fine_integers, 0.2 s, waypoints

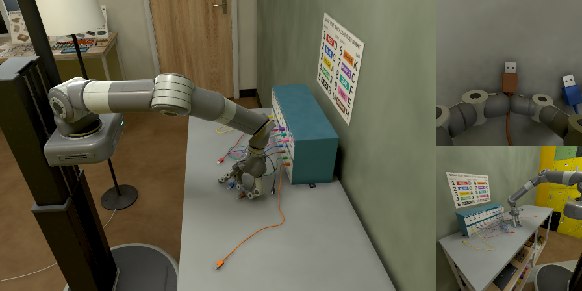R 604 -27 5, -22 -13 -97, -60 80 3, 0, tips 0 -11 158, 30 112 167, 0 8 160, -30 123 159. Base. Camera 509 -1015 893, 0 83 -55, 100 -4 -5
60418,-2658,482,9186,-27404,805,0,0,-1121,15762,3034,11196,16746,0,825,16007,-3035,12300,15855,0,0,0

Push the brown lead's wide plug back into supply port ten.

60446,-2845,822,9137,-27400,949,0,0,-323,15265,3034,11301,16655,0,-573,15162,-3034,11490,16485,-12,0,-1
